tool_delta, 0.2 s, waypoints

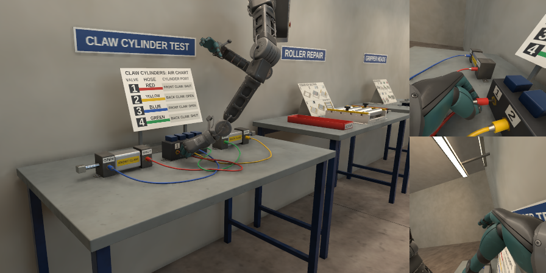R 44 -107 1755, 11 41 -90, -72 -60 -36, 96, tips 15 -12 123, 21 106 124, 4 106 125, -13 107 122. L -94 377 1347, -46 73 51, 74 -1 67, 0, tips 13 -42 122, 17 -52 124, 7 -45 63, -10 -43 55. Base. Camera 413, 0 21 98, 100 -1 0

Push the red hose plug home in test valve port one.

R500500500t500500500i500500500m500500500r500500500 L504498498500501501500t502509501i499493500m500502506r500502508
